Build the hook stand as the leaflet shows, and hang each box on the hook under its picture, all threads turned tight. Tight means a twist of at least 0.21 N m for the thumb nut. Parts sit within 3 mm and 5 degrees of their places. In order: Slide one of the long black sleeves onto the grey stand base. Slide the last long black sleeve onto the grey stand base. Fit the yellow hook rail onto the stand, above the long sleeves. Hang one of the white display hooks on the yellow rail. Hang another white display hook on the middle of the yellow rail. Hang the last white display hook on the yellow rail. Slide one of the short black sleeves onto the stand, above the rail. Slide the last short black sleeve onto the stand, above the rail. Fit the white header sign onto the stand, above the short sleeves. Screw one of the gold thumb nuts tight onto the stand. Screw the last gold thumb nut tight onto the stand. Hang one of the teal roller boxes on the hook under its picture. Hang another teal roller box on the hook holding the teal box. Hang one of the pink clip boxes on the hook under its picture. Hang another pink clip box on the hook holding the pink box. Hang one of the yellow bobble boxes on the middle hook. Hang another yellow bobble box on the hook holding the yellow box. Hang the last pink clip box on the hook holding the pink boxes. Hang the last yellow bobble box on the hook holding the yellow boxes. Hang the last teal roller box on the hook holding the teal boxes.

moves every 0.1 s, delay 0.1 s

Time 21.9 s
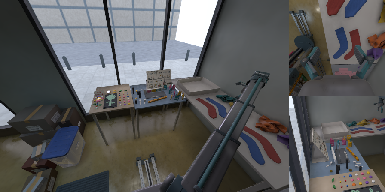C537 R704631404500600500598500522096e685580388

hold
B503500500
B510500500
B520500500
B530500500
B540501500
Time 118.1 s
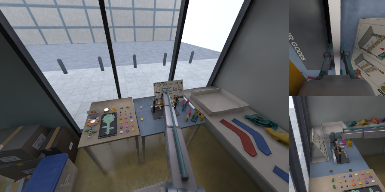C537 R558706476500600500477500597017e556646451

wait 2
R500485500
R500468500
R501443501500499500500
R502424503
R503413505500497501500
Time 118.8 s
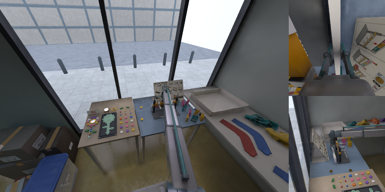C537 R558697476500600500476500597017e556639451

R504409506500497501500
R504408504500497502500
R505408500
R505412489500501500500
R505419476500504499500
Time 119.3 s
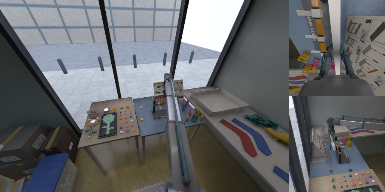C537 R560661478498600500473500596017e558607453

R506439462500506499500
R506460454500505499500
R506482457
R505495466
R503500480
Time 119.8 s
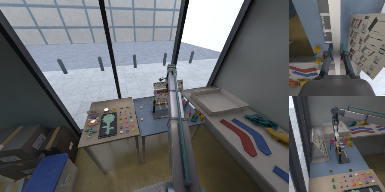C537 R562637464499600501478499598017e560586439

R502501490
hold
hold
hold
hold
hold
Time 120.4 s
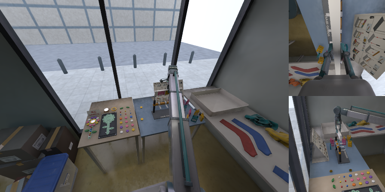C537 R563637459500600500479500598017e560586434

R498501506
R496502511
R496503513499500499500
R497504510
R498505505
R499506502
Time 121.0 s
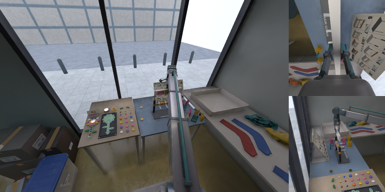C537 R562638462500600499479501598017e559587438

R500506501
R500505500
R500504500
hold
hold
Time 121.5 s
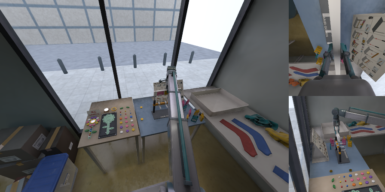C537 R562641463500600499479501598017e559589439

hold
R501503500
R501506500
R501509500
R500509500
R500506499
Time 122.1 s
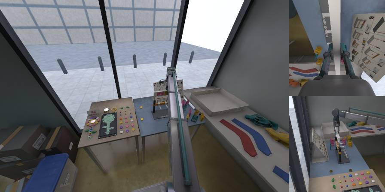C537 R562643463500600499479501598017e559591439

hold
R500504500500500500500
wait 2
R500502500
R501501500
R500500500
R500500501
R499500500
hold
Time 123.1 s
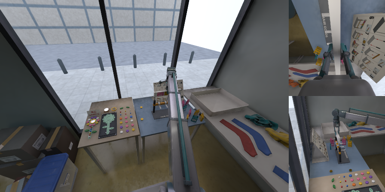C537 R562643463500600500479500598017e559591439

R499500499
hold
R500500498
R501500499
R502500499
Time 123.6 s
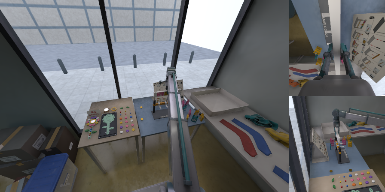C537 R562643462501600500479500598017e559592438

R502500501
R501500501
R499500502
R498500501500500500500
hold
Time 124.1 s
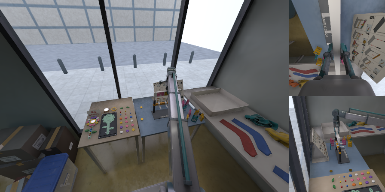C537 R562644463500600500479500598017e559592439

R499501499
R500501499
hold
hold
R500500500
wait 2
R500508500
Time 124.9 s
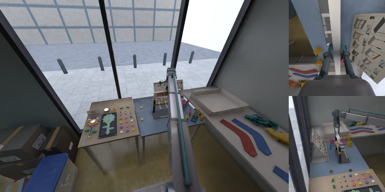C537 R562644463500600500479500598017e559592438

R500518500
R500528500
R500533500
R500529499
R500521499
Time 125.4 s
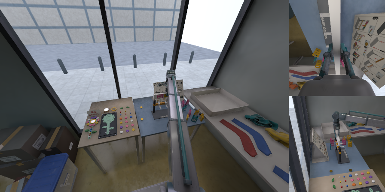C537 R562652463500600500479500598017e559599438

R500512500
hold
R500501500
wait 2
R500501500500500500515
hold
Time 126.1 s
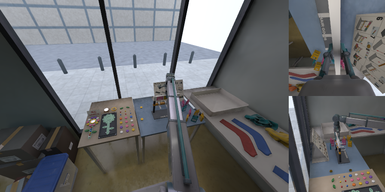C537 R562657463500600500479500598017e559604438

hold
hold
hold
hold
R500493500
R500481500
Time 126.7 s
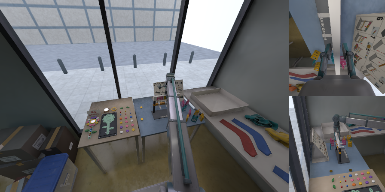C537 R562657463500600500479500598032e559604438

R499470501500499500513
R496465503500498500500
R484469510500493499500
R465476521501486497500
R447490528501478496500
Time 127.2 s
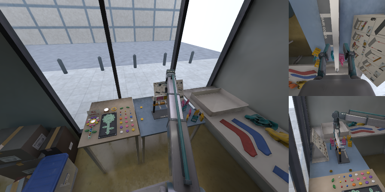C537 R560647464500600500477500597043e557595439

R435507531501471497500
R431525527501466498500
R431540521501464499500
R433550515500465500500
R437556510500468501500
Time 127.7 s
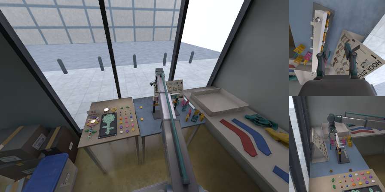C537 R536651474504600502441500580045e534598448

R440561507499472501500
R443564504499475502500
R445565502499478502500
R446567500499481502500
R449565499499483501500
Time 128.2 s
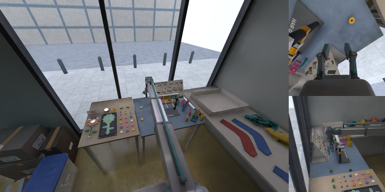C537 R511675477502600502414500551045e513620451

R453562499498486501500
R461551499498488501500
R472538499499492501500
R483524499
R492512499500498500500
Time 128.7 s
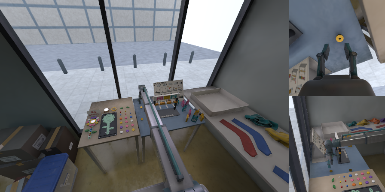C537 R493699477500600500405500532045e498640453

hold
hold
hold
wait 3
R500510500
R500520501
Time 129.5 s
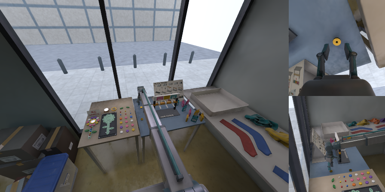C537 R491702477500600500405500531045e496643453

R500527501
R500527501
R501519500
hold
R500503500
